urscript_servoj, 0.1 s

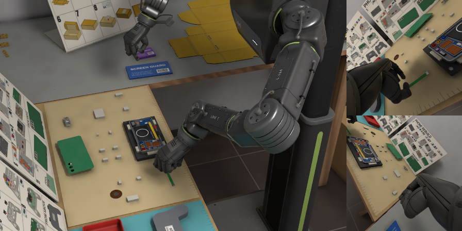R joints 109 85 -138 135 40 -40 50, 390 -268 127, 0 0 -100, 93 37 0, 0, tips 18 37 68, 15 40 104, 6 36 63, -9 34 55, -19 33 50. L joints 71 52 -116 124 14 -67 103, 421 180 27, 0 0 -100, -100 -6 0, 3, tips 14 -28 91, 15 -51 92, 6 -36 62, -8 -34 55, -18 -33 49. Torso joints 816. Base. Camera 749 1248 1084, -24 -75 -61, -95 31 0
servoj([1.8988, 1.4848, -2.4012, 2.3618, 0.7003, -0.6999, 0.8696]) # right
rq_move(255) # right
set_thumb([0.018, 0.037, 0.068]) # right
set_index([0.015, 0.040, 0.104]) # right
set_middle([0.006, 0.036, 0.063]) # right
set_ring([-0.009, 0.034, 0.055]) # right
set_little([-0.019, 0.033, 0.050]) # right
servoj([1.2441, 0.9149, -2.0283, 2.1583, 0.2450, -1.1780, 1.7953]) # left
rq_move(245) # left
set_thumb([0.014, -0.028, 0.091]) # left
set_index([0.015, -0.051, 0.092]) # left
set_middle([0.006, -0.036, 0.062]) # left
set_ring([-0.008, -0.034, 0.055]) # left
set_little([-0.018, -0.033, 0.049]) # left
set_torso([0.816])
set_base([0.000, 0.000, 0.0000])

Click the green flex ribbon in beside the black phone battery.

set_index([0.015, 0.040, 0.105]) # right
servoj([1.2080, 0.8757, -2.0242, 2.1197, 0.2239, -1.1851, 1.8220]) # left
rq_move(243) # left
set_thumb([0.015, -0.027, 0.091]) # left
set_base([0.000, 0.000, 0.0001])
